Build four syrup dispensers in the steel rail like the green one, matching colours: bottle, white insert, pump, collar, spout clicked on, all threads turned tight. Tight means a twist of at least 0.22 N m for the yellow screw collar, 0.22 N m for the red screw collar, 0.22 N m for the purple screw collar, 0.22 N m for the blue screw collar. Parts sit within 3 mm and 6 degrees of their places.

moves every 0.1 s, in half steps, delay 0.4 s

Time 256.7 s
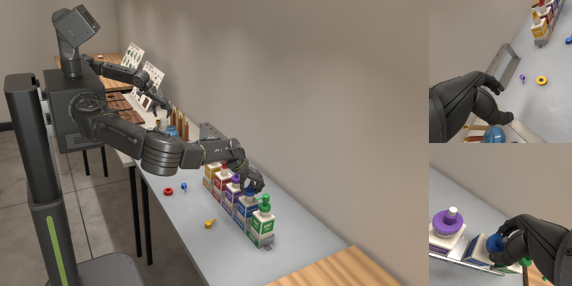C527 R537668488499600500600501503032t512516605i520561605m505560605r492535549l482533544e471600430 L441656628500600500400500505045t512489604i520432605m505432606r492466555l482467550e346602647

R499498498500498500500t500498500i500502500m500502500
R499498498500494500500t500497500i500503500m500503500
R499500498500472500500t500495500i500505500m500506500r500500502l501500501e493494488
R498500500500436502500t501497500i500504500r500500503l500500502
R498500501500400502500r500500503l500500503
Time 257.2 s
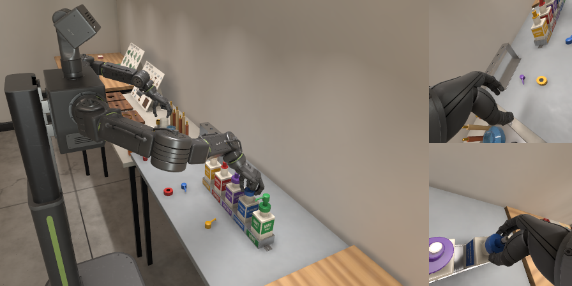C527 R537668488500600500597500474036t512514605i520563605m505562605r492534550l482533545e474600434 L441656628500600500400500505045t512489604i520432605m505432606r492466555l482467550e346602647

R498498500500382500500r500501503
R500498500502378500500r500500503l500500502
R502496500502384499500r500500502
R504496501502388499500l500500501
R504496501502390499500r500500501
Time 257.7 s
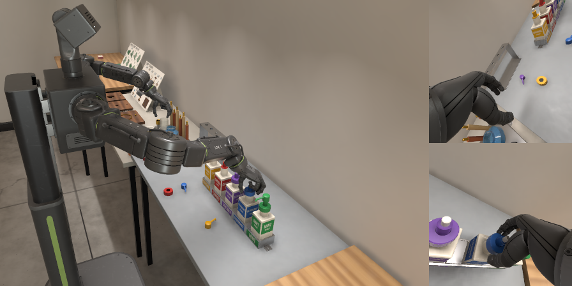C527 R537668489498600499597502522045t512511605i520568605m505568605r492534553l482533548e470600428 L441656628500600500400500505045t512489604i520432605m505432606r492466555l482467550e346602647

R501496502504388499500l501500501
R499496504504382499500e543520553
R497496505504378499500
R497496505502374500500
R495496505502380500500
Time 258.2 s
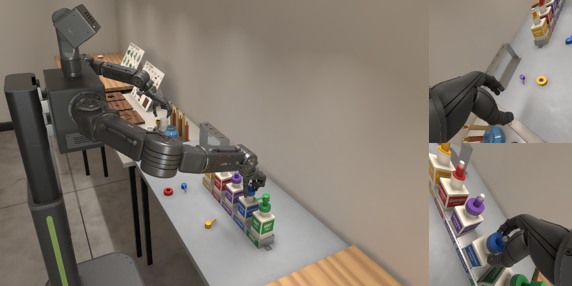C527 R538668488499600498549503587045t512510605i520568605m505568605r492534555l482533549e470601429 L442656628500600500400500505045t512489604i520432605m505432606r492466555l482467550e346602647

R495496505502414500500
hold
hold
R495498497
hold
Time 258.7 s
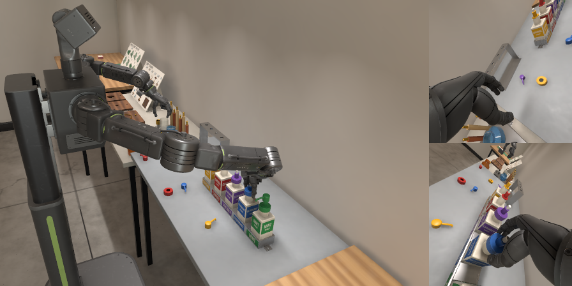C527 R538668489500600500466500594045t512510605i520568605m505568605r492534556l482533550e481606446 L442657629500600500400500505045t512489604i520432605m505432606r492466555l482467550e346602647

hold
R500500500t500503500i500497500m500497500
Rt500505500i500495500m500495500
Ri500495500m500495500
Rt500505500i500495500m500495500
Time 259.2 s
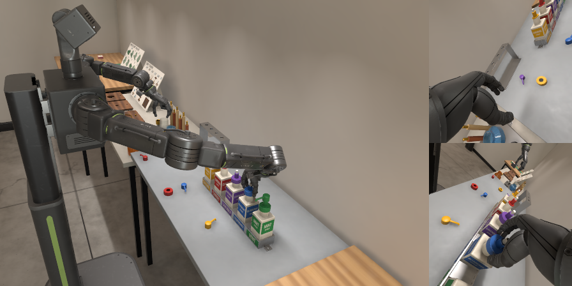C527 R537668489500600500460500592045t512510605i520568605m505568605r492534556l482533550e481606447 L441656628500600500400500505045t512489604i520432605m505432606r492466555l482467550e346602647

R498498500500502500500t500505500i500494500m500495500
R498498500500510500500t500499500m500495500
R499498498500544500500t500502500i500498500m500499500e481488458
R499498496498582500500t501508498i499496499m500498499r500500499
R499498494500612500500t502516497i499495498m500496498r500500497l500500498
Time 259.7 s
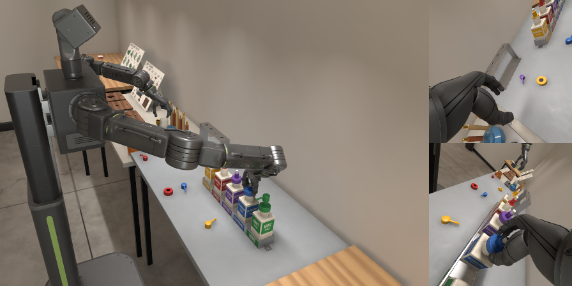C527 R538668489500600500460500592035t512515605i520562606m505562605r492534556l482533550e481607448 L441656628500600500400500505045t512489604i520432605m505432606r492466555l482467550e346602647

R497498495500622498500t503517496i499492498m500494498
R497498495502622499500t502515497m500493498e453472431 Le504502501
R497498497500618498500t502515497i499490498m499492498r500500498l500500498
R496498499502614499500r500500498
R496500501502610499500r500500498l501500498
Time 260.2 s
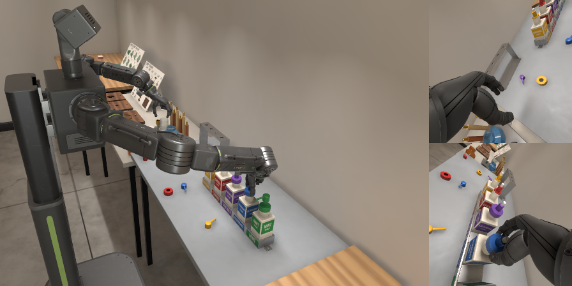C527 R538668489499600498516502599032t512517604i520562605m505561605r492534553l482533548e474603434 L441656628500600500400500505045t512489604i520432605m505432606r492466555l482467550e346602647

R496500501503610497500
R498498500501616496500t503515497m500493498r500500498l500501498
R499498498501622496500
R500498498499626496500
R499498498499606496500t501508499i499495499m500496499
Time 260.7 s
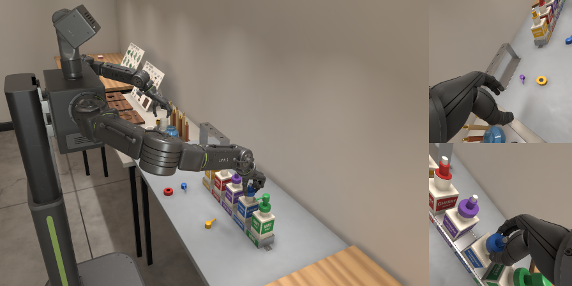C527 R538668489498600499584502554031t512517604i521561605m505560605r492533551l483533546e468599427 L441656629500600500400500505045t512489604i520432605m505432606r492466555l482467550e346602647

R498498500499568498500t499500500i499500500m499500500r500500501l500500501
Rt499499500i500501500m500501500
Rt500499500i500502500m500502500
R499498498500498500500t501499500i500503500m500503500l501499500
R499498498500494500500t501498500i500503500m500503500
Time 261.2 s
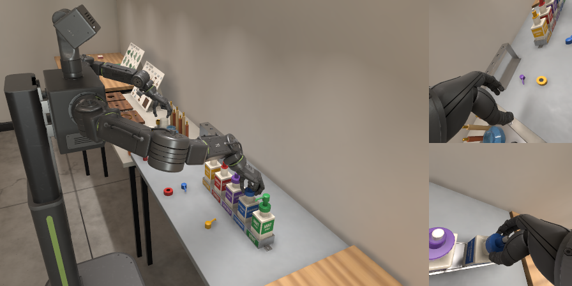C527 R538668488500600500598500478033t512516605i520562605m505560605r492534550l482534545e474599433 L442657629500600500400500505045t512489604i520432605m505432606r492466555l482467550e346602647

R499498498500472500500t501495500i500504500m500505500r500500502l500500501
R500500500500436502500m500505500r500500503l500500502
R500500500500402502500t500498500l500500503
R498498500500382500500m501502500r500501503l500500502
R498498500502378500500r500500502
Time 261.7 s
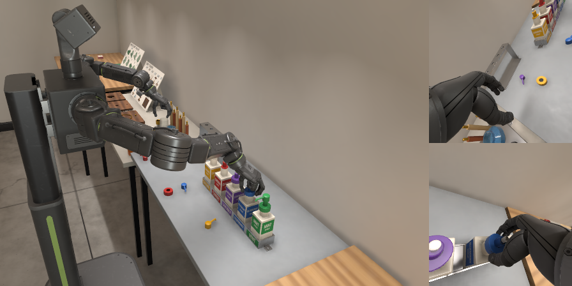C527 R538668488500600500598500479040t512513605i520565605m505565605r492533551l482533545e474600433 L441656628500600500400500505045t512489604i520432605m505432606r492466555l482467550e346602647

R500498500502384499500l500500501
R502496500502388499500l500500501
R504496501502390499500l500499502
R501496504504388501500i499501500
R499496506504382501500e539522552
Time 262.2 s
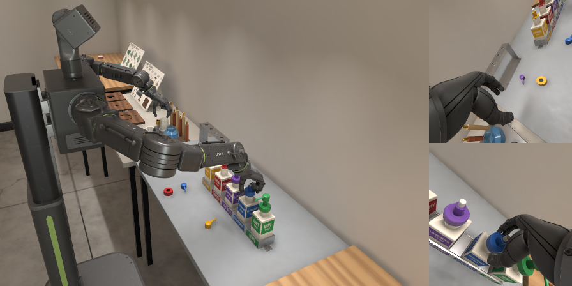C527 R537669488498600498583502555045t512510605i520567605m506568605r492534555l482534548e468600426 L441656628500600500400500505045t512489604i520432605m505432606r492466555l482467550e346602647

R497496505504378501500
R497496505504376499500
R495496505504382501500t500503500i500497500m500497500e559520607
R495498503502414500500t500505500i500495500m500495500
R496498501500452500500
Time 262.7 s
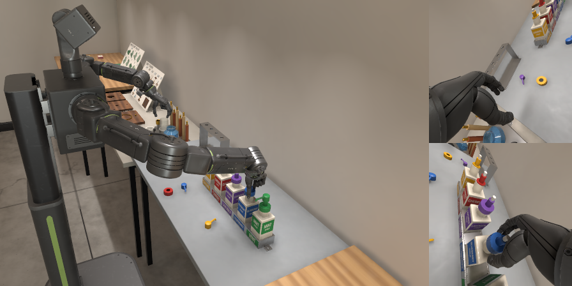C527 R538668489499600498515502599045t512510605i520568605m506568605r492533555l482533550e474604434 L442656628500600500400500505045t512489604i520432605m505432606r492466555l482467550e346602647

Rt500505500i500495500m500495500
R496498499498498500500t500504500i500495500m500495500
R496498499498504500500t500499500m500495500
R498498500498512500500t500501500i500499500m500499500
R499500498500546500500t501508498i500498499m500498499l500500499
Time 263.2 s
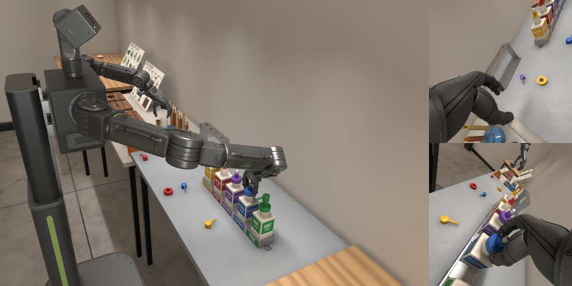C527 R538668489500600500459500591036t512515605i519563605m506563605r492533555l482533550e482606448 L442657629500600500400500505045t512489604i520432605m505432606r492466555l482467550e346602647

R499500498500582500500t502515497i500496499m499497498r500500498l501500498
R499500496500612498500t502517497i499494499m499494498e447478405
R497498495500622498500i499493499r500500497l501500498
R497498495500622498500i499491498m500493498l501500498
R497498497502618499500r500500498
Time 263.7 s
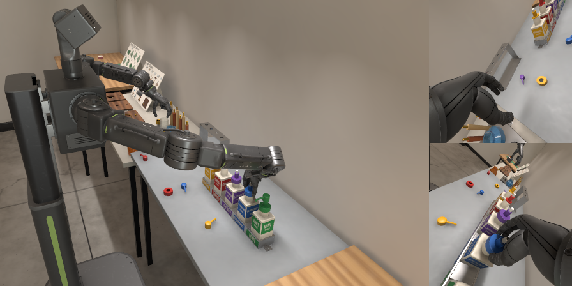C527 R538668489500600499480501598033t512516604i520562605m506561605r492533555l482533549e479605442 L442657629500600500400500505045t512489604i520432605m505432606r492466555l482467550e346602647

R498498500502614499500m500492498r500500498l500500498
R496500501502610499500
R496498499503610497500t503514497r499500498l500500498
R496498499501616496500
R499498498501622496500r500501498l500501498
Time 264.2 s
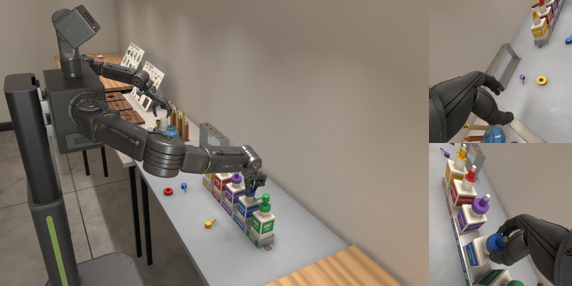C527 R538669488499600498563502578032t512517604i520562605m505561605r492533551l483533547e469600428 L441657629500600500400500505045t512489604i520432605m505432606r492466555l482467550e346602647

R500498498499626496500
R500498500499606496500t501507499i499496500m500497500
R498498500499568498500t499500500i500501500m500501500r500499501l500499501
Rt500499500l500499501
R497498497500508500500t500499500i500502500m500502500
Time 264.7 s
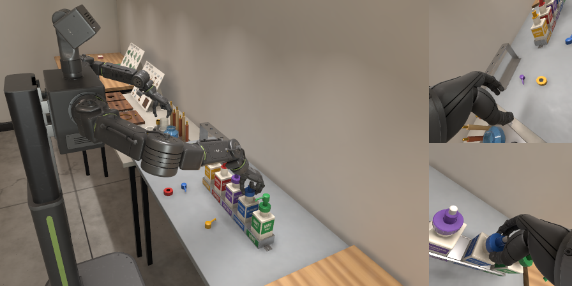C527 R538669488499600500600501503032t512517604i520562605m505560605r492534549l482533544e471600430 L441656628500600500400500505045t512489604i520432605m505432606r492466555l482467550e346602647

R499498498500498500500t501499500i500502500m500502500
R499498498500494500500t500498500i500503500m500503500
R500500500500472500500t501495500i500504500m500505500r500500501l500500501
R500500500500436502500r500500502l501499502
R498500500500402502500t501497500m500503500r500501504l500501503e470494460
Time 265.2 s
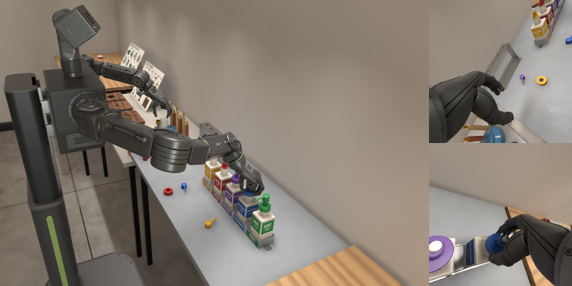C527 R538668488500600500597500475036t512514605i520564605m505562605r492533550l482533545e474601434 L441656628500600500400500505045t512489604i520432605m505432606r492466555l482467550e346602647

R498498500500382500500m500502500l500500503
R498498500502378500500r500500502
R500498500502384499500r500500502
R502496500502388499500t500501500l500500501
R504496501502390499500
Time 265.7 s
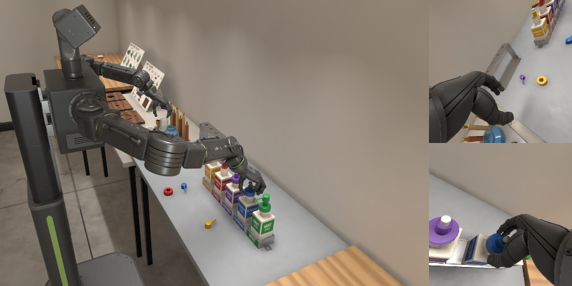C527 R537669489498600499597502522045t513510605i520568605m505567605r492533553l482533548e470600428 L441656628500600500400500505045t512489604i520432605m505432606r492466555l482467550e346602647

R501494502504388499500r499500501l500500501
R499496504504382501500
R497496505504378501500
R497498505504376501500e558522594
R495498505502382500500
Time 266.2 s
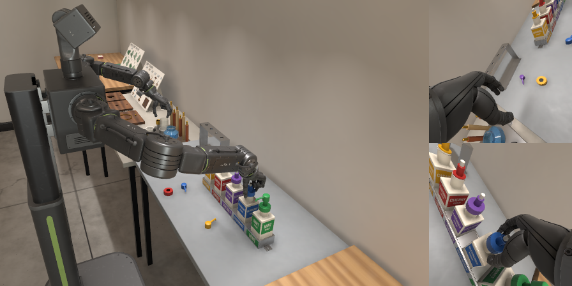C527 R538669488499600498548502588045t513511605i520568605m505568605r492533555l482532549e470602429 L442656628500600500400500505045t512489604i520432605m505432606r492466555l482467550e346602647

R495496505502416499500
R495496503500454500500
hold
hold
hold
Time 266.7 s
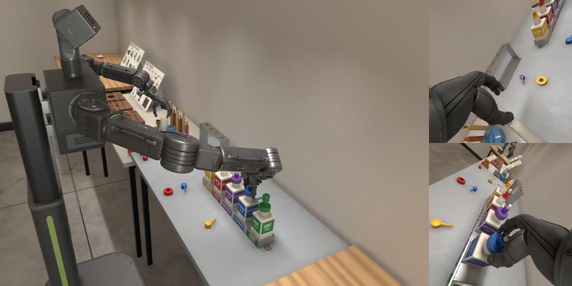C527 R538669489500600500466500594045t513511605i520568605m505568605r491533555l482532550e481606446 L442657629500600500400500505045t512489604i520432605m505432606r492466555l482467550e346602647

R499498498500502500500t500503500i500497500m500497500
Rt500505500i500495500m500495500
hold
Rt500505500i500495500m500495500
Rt500504500i500495500m500495500
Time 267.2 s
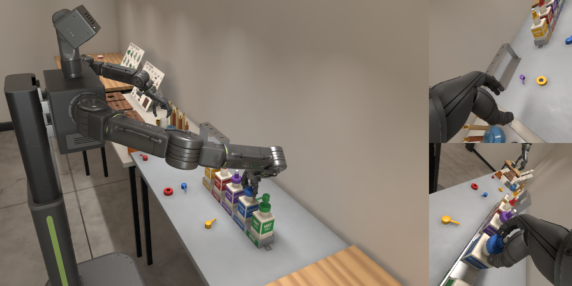C527 R538668489500600500460500592044t513511605i520567605m505568605r491533555l482532550e482607448 L441656628500600500400500505045t512489604i520432605m505432606r492466555l482467550e346602647

R498498500499510498500t500499500i499500500m500495500
R499498498499544498500t500503500i500499500m500499500
R499498496499582498500t500509498i499497499m500498499r500501499l501501499
R499498496500610500500t501516497i500493499m500496498r500500497l501500498e448474409
R497498495502622499500t502516497i499492499m500493498
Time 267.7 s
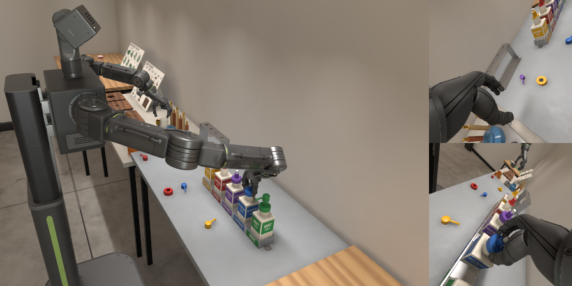C527 R538668489500600500462500592034t513515605i520562605m505561606r491533555l482532550e481607447 L441656628500600500400500505045t512489604i520432605m505432606r492466555l482467550e346602647

R497498497502622499500i499490499m500491498r500500498l501500498
R497498497502618499500t503514497i499490498r500500498l501500498
R496498499502612499500r500500498
R496500499502610499500r500500498l500500498
R496500499503612497500
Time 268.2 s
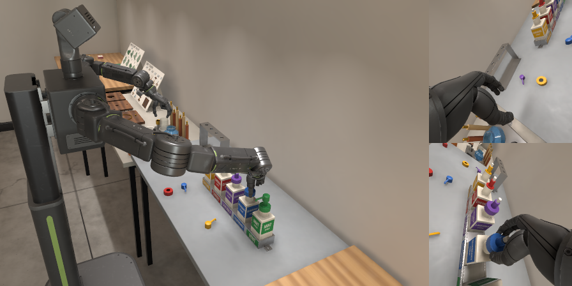C527 R538669488500600498533502594032t512518604i520562606m505562605r491533553l482533548e472602431 L441656628500600500400500505045t512489604i520432605m505432606r492466555l482467550e346602647

R498498500501616496500t503515497m499493498r500500498l500500498
R499498498501622496500
R500498498501624496500
R499498498499606496500t501508499i499496500m500496499
R498498500499568498500t499500500i501500500m501500500r500500501l500500501e530498538
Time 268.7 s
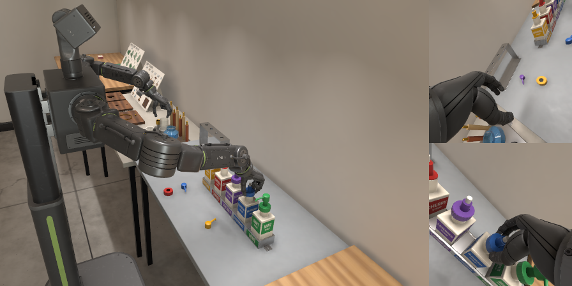C527 R537669488499600499592502539032t513517605i521561605m506561605r492533550l482533545e468600427 L441656628500600500400500505045t512489604i520432605m505432606r492466555l482467550e346602647

Rt499499500i500501500m501501500
R499498498t500499500i500502500m500502500
R499498498500498500500t500499500i499502500m500502500
R499498498500494500500t500498500i500503500m500503500
R498500500500472500500t500495500i500504500m500506500r500500501l500500501
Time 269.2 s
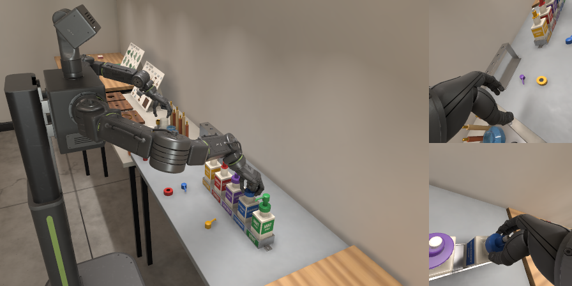C527 R538669488500600500597500475035t512515605i521562606m506561606r492533550l482533545e474600434 L442657629500600500400500505045t512489604i520432605m505432606r492466555l482467550e346602647

R500500500500436502500i500504500r500500502l500500503
R500500500500402502500t500497500
R499498498500382500500i499501500r500500502l501500503
R499498498500378498500r500500502
R500498500502384499500t500501500
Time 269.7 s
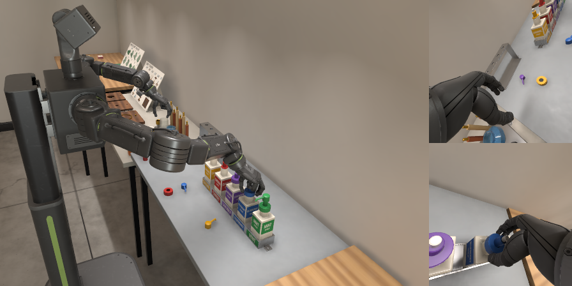C527 R538669488499600500599501489044t512511605i521567606m506567606r492533551l482533546e473600432 L442657629500600500400500505045t512489604i520432605m505432606r492466555l482467550e346602647

R502496500502388499500l500500501
R503496503502390499500r500500501l500500501e520504521
R501496502502388499500
R499496504504384499500r500501501
R497496505504380501500
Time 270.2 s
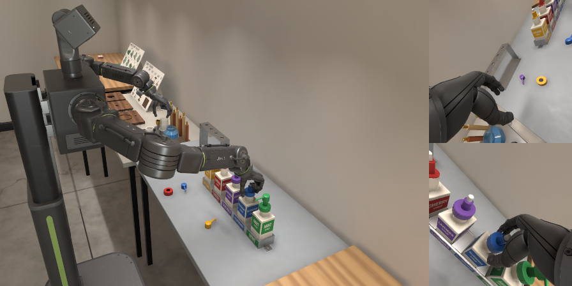C527 R537669488499600498574502568045t512510605i520568606m506569606r492533554l482533549e468600427 L441656628500600500400500505045t512489604i520432605m505432606r492466555l482467550e346602647

R497496505504376501500r500501501
R495496505502380500500t500502500i500497500m500497500
R495498505502414500500t500505500i500495500m500495500
R495498503500452500500m500494500
R496498499498484500500t500505500i500494500m500494500
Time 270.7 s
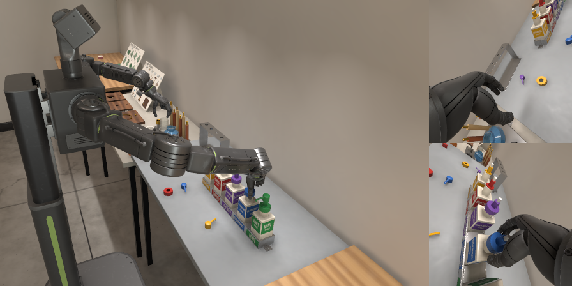C527 R538669489500600499497501600045t512511605i520568606m506569606r492534555l482533550e476605438 L441656628500600500400500505045t512489604i520432605m505432606r492466555l482467550e346602647

R497498497498498500500t500501500i500494500m500494500
R497498497498504500500t500499500i500494500m500494500
R498500500500512500500t500505499i500498499m500498499e496490493
R499500498500546500500t501513498i500497499m500497499r500500498l500500498
R499500498500582500500t502519496i499496499m499496498
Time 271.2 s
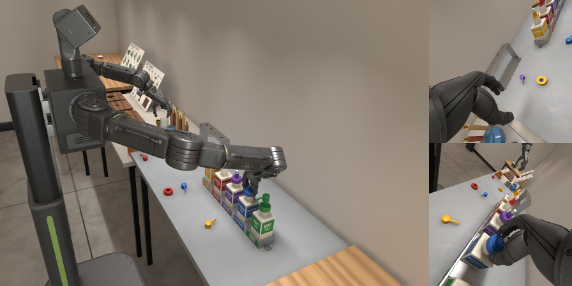C527 R538669489500600500460500591035t512515605i520562606m506562606r492534555l482533550e481607448 L441656628500600500400500505045t512489604i520432605m505432606r492466555l482467550e346602647

R499498496500612500500i499494499m499494498r500500497l501500498
R499498496500622498500i499491498m499491497l501501498
R499498496500622498500i499490498r500500498
R499498498500618498500r500500498l500500498e465470450
R496498499502612499500t503515497r500500498l500500498
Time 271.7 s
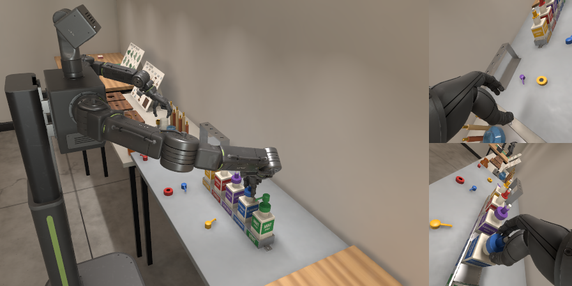C527 R538669489500600499497501600032t512517604i520562606m505561606r492534553l482533548e476604438 L441657628500600500400500505045t512489604i520432605m505432606r492466555l482467550e346602647

R496500499503606497500
R494500499503606497500r500500498l500500498
R497498497501612496500
R499498498500620498500
R500498498499624498500m500492498r500501498l500501499
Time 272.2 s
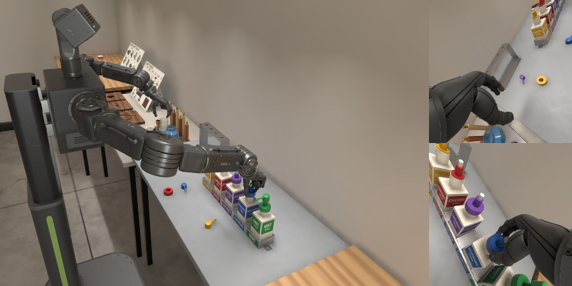C527 R538669488499600499574502567032t512517604i520561605m505560605r492534551l482533545e469599427 L441657629500600500400500505045t512489604i520432605m505432606r492466555l482467550e346602647

R500498498499608498500t501509499i499495499m500496499r500500499
R498498500499572498500t500501500i500499500m500499500r500500501l500500501
Rt500499500i500501500m500501500l500499501
Rt500499500i500502500m500502500r500500501
R499498498500498500500t500499500i500503500m500503500
